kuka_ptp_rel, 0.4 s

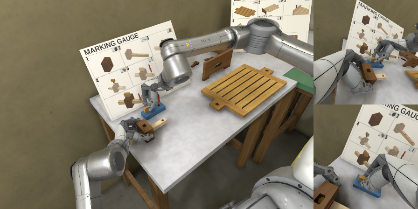R joints 92 26 -72 88 -121 71 -95, 613 154 46, -2 24 -97, 100 9 0, 0, tips 17 39 134, 17 61 135, 7 47 77, -11 44 69. L joints 7 49 6 119 -101 57 -133, 522 220 40, 8 -84 -54, -100 -10 0, 53, tips 13 -16 134, 25 -85 135, 7 -86 135, -11 -86 131. Torso joints 532. Camera 75 395 584, 66 -34 -67, -52 -85 -8

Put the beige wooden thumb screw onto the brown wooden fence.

R: PTP_REL {A1 3.56, A2 -0.50, A3 3.15, A4 1.24, A5 2.77, A6 3.99, A7 0.68}
R: SET_thumb({thumb_x 0.2, thumb_y 1.0, thumb_z -0.5})
R: SET_index({index_x 0.3, index_y -1.2, index_z -0.8})
R: SET_middle({middle_x 0.1, middle_y 0.4, middle_z -4.6})
R: SET_ring({ring_x 0.0, ring_y 0.6, ring_z -4.8})
L: PTP_REL {A1 0.06, A2 0.08, A3 0.07, A4 0.05, A5 0.05, A6 0.06, A7 0.12}
L: GRIP(38.7)
L: SET_index({index_x 0.6, index_y 0.1, index_z 0.9})
SET_torso({t1 -1.0})
